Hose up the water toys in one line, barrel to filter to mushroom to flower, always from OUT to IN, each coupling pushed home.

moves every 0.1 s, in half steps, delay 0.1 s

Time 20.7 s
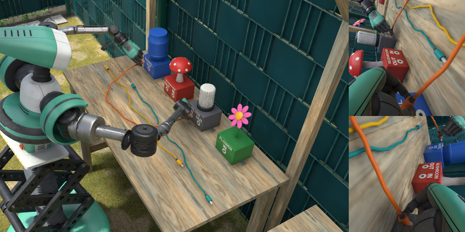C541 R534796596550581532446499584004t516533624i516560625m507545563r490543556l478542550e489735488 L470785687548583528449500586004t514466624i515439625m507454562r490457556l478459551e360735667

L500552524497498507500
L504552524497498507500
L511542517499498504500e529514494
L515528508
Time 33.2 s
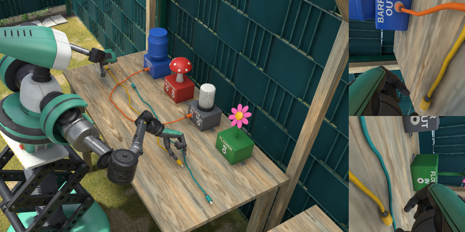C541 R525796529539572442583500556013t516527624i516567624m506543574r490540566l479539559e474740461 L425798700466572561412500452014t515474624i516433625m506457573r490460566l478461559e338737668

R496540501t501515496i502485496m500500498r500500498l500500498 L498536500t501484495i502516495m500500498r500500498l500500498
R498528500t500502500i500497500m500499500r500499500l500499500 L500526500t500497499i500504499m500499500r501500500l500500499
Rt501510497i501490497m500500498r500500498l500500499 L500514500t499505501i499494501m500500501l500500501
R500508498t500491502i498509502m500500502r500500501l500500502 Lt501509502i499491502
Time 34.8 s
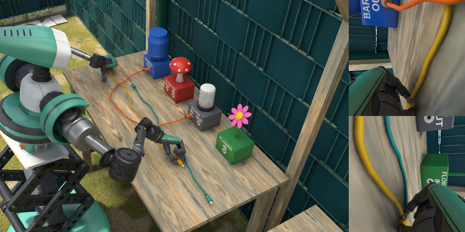C541 R525803529539572442583500556006t515532625i515563627m506543575r490540566l479539560e475740463 L424805700466572561413500451005t514468625i515438626m506457575r491460566l478461560e339739668

Rt502517494i504480492m500500497r500500498l500500498 Lt504469485i506531484m500500497
Rt504528488i506470486r500500497l501500497 L500500500t504469486i506530485m500500497r500500497
R500500498t504531486i506469485m500500497 L500498500m500500497r500500497l501499497
R498496498t504531486i506468484m500500497r500500497l501501497 L500494498m500500497
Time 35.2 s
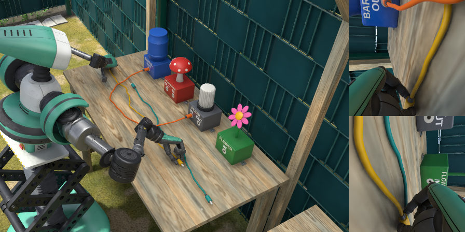C541 R525803529539572442583500556003t515534624i516560626m506544572r490540564l479539558e475740463 L424805701466572561413500451003t515466624i515440625m506456571r490460563l479461557e339739668

R500486502500498502500t503528488i505471487m500500497r500500497 L503482495498502500500t503473489i505527488m500500497r500500497
R501476506500496502500t502519493i504479492m500500497l500500498 L509470493498506500500t502481493i503520492m500500497r500499497l500500498
R501470510500488502500t501514495i502484494m500500497r499500497l500500498 L517458481498514500500t502486496i502515495m500500497l500500498
R502470514502478502500i501483494m500500497l500500498 L528452472498522500500m500500497r500499497l500500498
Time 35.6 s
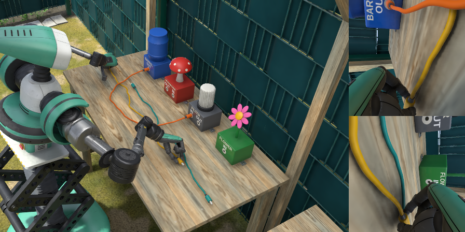C541 R525800530539572443582501558003t515534624i517560626m506544569r491540560l479540555e473740461 L425801699467572561412499453003t514466624i515440625m506456567r490459559l479460554e338738668

R503466522503470504500t502515495m500500497r500501497l500501498 L540448460496530501500m500500497l500499498
R504462530501464504500t503517495i503482494m500500497l500501498e476508477 L549450450496534503500t502485495m500500497r500499498e506478499
R505462534501462506500m500500497r500501498l500501498 L556458445496538503500e514476502
R507466535503462506500t503521493i504480492m500501498r499501499 L560470440494538501500m500499498r500498499l500499499
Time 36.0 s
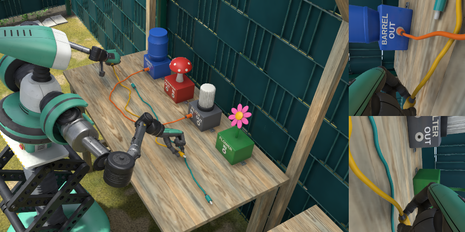C541 R526794534548573452569502572004t515533624i515560626m506544565r490541558l478541553e470741457 L433792692479573564404498471004t514467625i515439626m506456564r490459557l478459552e338735668

R507470535503462506500t503524491i504477491m500501498l500501499 L567480435494538501500
R507472535501462506500t503527489i504474488r500502499 L571484431494540501500
R507478535501464506500t504529487i504472486 L570492429494540501500
R508482537503464506500t505532486i505469485 L567496431494538501500t503482494i503518494e540490500
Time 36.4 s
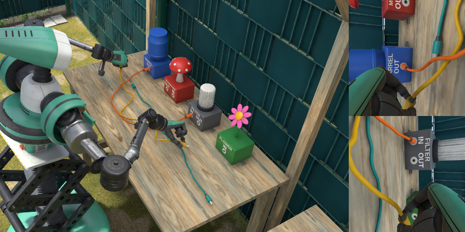C541 R528787542556576467547504588004t515533624i517560626m506545563r490542556l478542551e467742455 L448787679496575565400496498004t514467624i515439626m506455562r490457556l478458551e344732668

R508486539503462506500 L567498433494538501500t504479492i504521492e544488497
R508488541503462504500 L567496435494540501500t505476491i504523490e548486495
R508490541503462504500 L567496433494540501500t506473489i504526488
R508496541501462506500 L567498433494538501500t508471487i504528486
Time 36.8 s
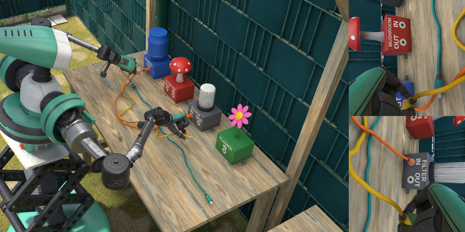C541 R530784551560578484522504598004t514534624i516559626m506545562r490543556l478542551e468741456 L462786665513578561404496526003t512466624i518440626m506455562r490457556l478458551e354730668

R510496541501462506500 L567496435494538499500t510469486i503529485
R510496541503462506500 L567496435494538499500
R510496541503462506500 L567496435494538501500t512469486i505528486
R510496543501462506500 L569496435494540501500e562494481
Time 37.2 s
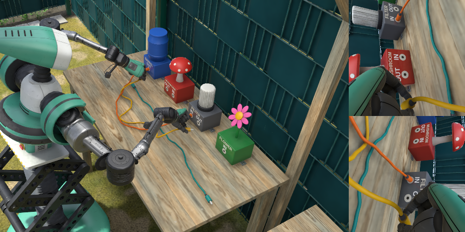C541 R532783562559581503491503600004t514534624i516559626m506545562r490543556l478542551e473738461 L479786649530581551416497555003t509466624i516441625m506455562r490457556l478458551e368729665

R511498545501462506500 L572498439494540501500e565498476
R511498545503462506500 L571498445496538501500
R508498543503466504500 L567498449496534501500t513469486
R508498537503470504500 L560498455496532499500
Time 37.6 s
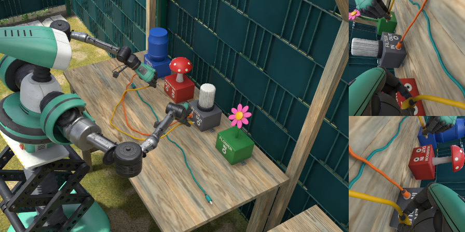C541 R534783572553583519464501593004t515534624i516560626m506545562r490543556l478542551e480736469 L494786636541583538435498576003t513466624i517440625m506455562r490457556l478458551e382731659

R506498529501476504500t505525490i504476490 L549498464496526499500
R506498523500482502500t505526489i505475489 L537500474498520500500
R502498514502490500500t505524490i503476490 L520498487t504469486
R501498504502496500500t504516495i500484494 L505498495
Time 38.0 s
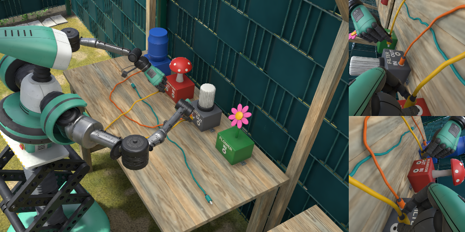C541 R535783578548583527450500587004t515534624i517560626m506545562r490543556l478542551e483735474 L504786629547584528449500586003t519466624i516440625m506455562r490457556l478458551e390736655

Rt503515495i501485495 L498498500500500498500t501472488i504526488
Ri500484494 Lt500480493i502518493
L500500500t500485495i501513495
hold
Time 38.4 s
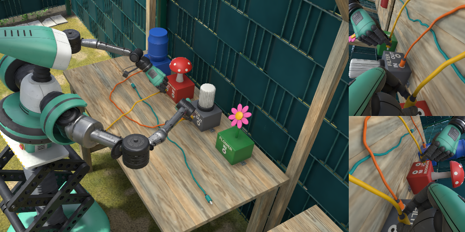C541 R535782578548583528449500586004t516533624i516560626m506545562r490543556l478542551e483735474 L504786629548583528449500586004t518467624i516440625m506455562r490457556l478458551e390737655

hold
hold
R503518493501498496500 L498516510500504502500
R508536487503498493500 L497532521498508502500
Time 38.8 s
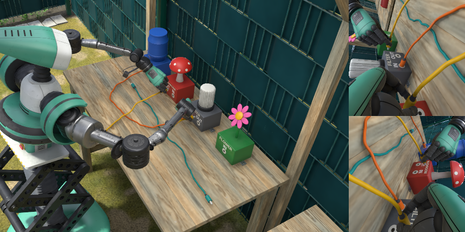C541 R535783578548583528449500586004t517533624i516560626m506545562r490543556l478542551e483735474 L505786629548583528449500586004t518466624i515439625m506455562r490457556l478458551e390737655

R514550486505498491500 L502546524498512502500t500485495
R517550489506498489500 L505544521498512502500
R516540498e503502506 L512536512e516522487
R511524508 L515522506
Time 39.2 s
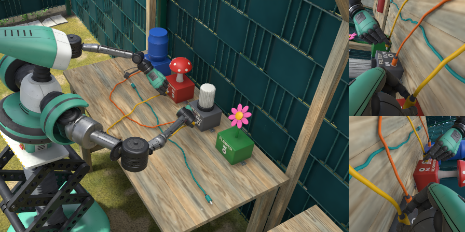C541 R539793576553579532448500585004t517533624i516560626m506545562r490543556l478542551e483738473 L505795633548585523456500590004t517466624i515439625m506455562r490457556l478458551e392745653

R505508509502500498500t502517494i502483494 L510510500
Rt502516495i502484495
Lt499486495i502515495
R500498500
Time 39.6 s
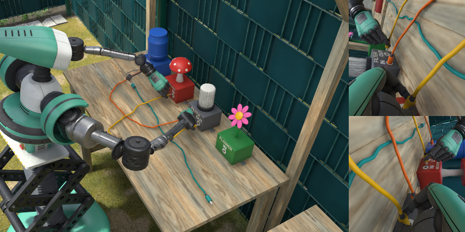C541 R540795577554578533448500585004t517533624i516561626m506545562r490543556l478542551e483737474 L507797633548585523456500590004t517466624i515439625m506455562r490457556l478458551e393745652

hold
hold
hold
R497498509500498500500 L504500497
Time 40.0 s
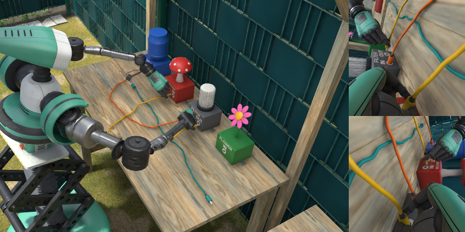C541 R540795577554578533448500585004t517533624i516560626m506545562r490543556l478542551e483737475 L507797633548584523456500590004t515466624i515439625m506455562r490457556l478458551e393745652

R496498517 L508500497
R498500516 L510502497500502502500
R502502512 L510502497
R503502508 L510502499500500500500
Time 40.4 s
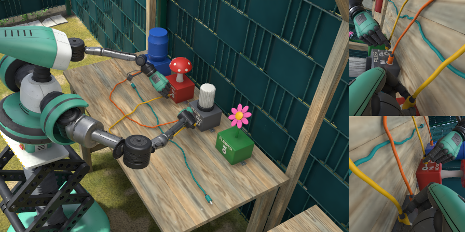C541 R540795580553578533447500585004t517533624i516560626m506545562r490543556l478542551e484737476 L508797633548585523456500590004t515466624i515439625m506455562r490457556l478458551e394746651

R505500505 L508502499
R505500505t500515495i502484494 L508504499
R503502506 L506504501
R505502505 L506502501
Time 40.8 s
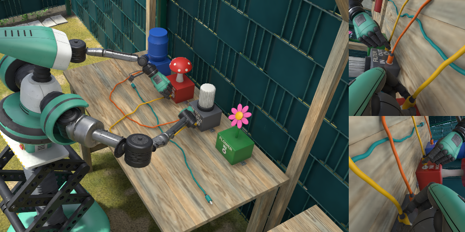C541 R541795581553578533447500585004t516533624i515560626m506545562r490543556l478542551e485737478 L510798633548585523457500590004t515466624i515439625m506455562r490457556l478458551e397747649

R505502505 L508500501t502484495i503516494
R507500503 L508498501t502481494i504519493
R510500500t501517494i503483494 L509498503t501477492i504522491
Rt501520493i504480493 Lt501474490i504524490
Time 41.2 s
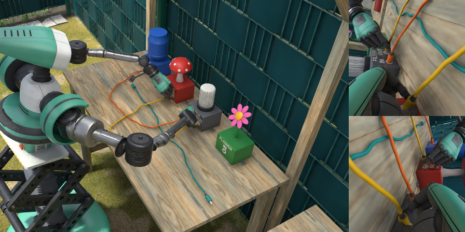C541 R541796582553578533447500585004t517533624i515560626m506545562r490543556l478542551e486738479 L511798633548585523456500590004t517467624i516440625m506455562r490457556l478458551e398747648

Rt501523491i504477490 L506500501t500472488i503527488
Rt501526490i504474489 Lt501469486i506529486
Rt501529488i502471486
Rt502531486i501469484
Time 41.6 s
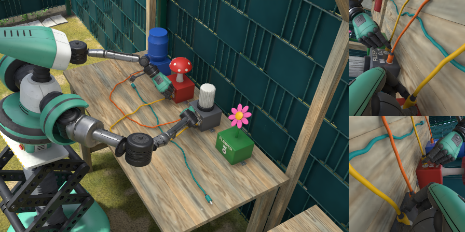C541 R542796582553578533447500585004t517534624i520559626m506545562r490543556l478542551e486738479 L512798633548585523457500590003t517466624i516440625m506455562r490457556l478458551e398747648

Lt500470487i506530486
R507500503498500498500t504535483i506467482 L507500503502500500500t500467484i506533483
R509500507487500492500t504536482i506464481 L511500504513500508500t500465482i507535481
R512500510476500485500t504537482i507464480 L515498506527500516500t501464482
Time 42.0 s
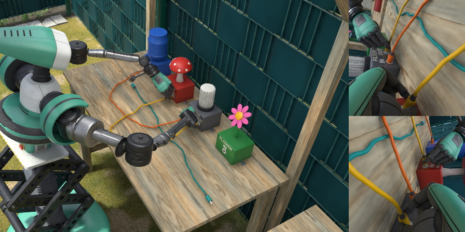C541 R542796582554578532447502585003t516534624i516560626m506545562r490543556l478542551e486737480 L512798633547585524457499590003t517466624i516440625m506455562r490457556l478458551e399746647

R514500512469500480500 L517498506535500519500t500464482
R518502509471500480500e514470538 L515502506531500518500
R519502505491502495500 L514502512509498503500
R525498502518502509500 L513502520482498489500
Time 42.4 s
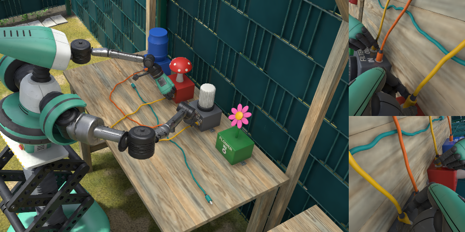C541 R543796583562576518448523582003t518534624i516560626m506545562r490543556l478542551e488733485 L513798633538584540459477588003t518465624i516440625m506455562r490457556l478458551e405741641

R528500500533502517500 L512504525469500480500
R530502500535502519500 L514504526466500479500t502464482e475536522
R530502500537502519500t502536482i507462479 L514506526466498477500e476538518
R530502500537504519500 L514506526464498477500e477546511
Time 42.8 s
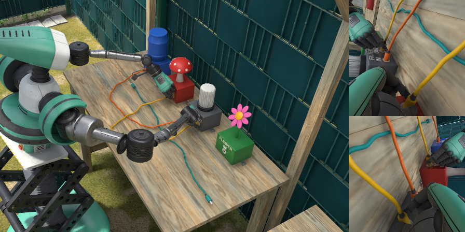C541 R543796583553579531446503584003t518535624i516560626m506545562r490543556l478542551e487737483 L513798634546585525458496591003t518465624i517440625m506455562r490457556l478458551e401747644

R530502500537504519500 L512506527464498477500
R530504500533504517500e495542497 L514508528469496480500
R527504504509504503500e501526504 L513508522493496495500
R523502505486504490500 L513508518515496508500
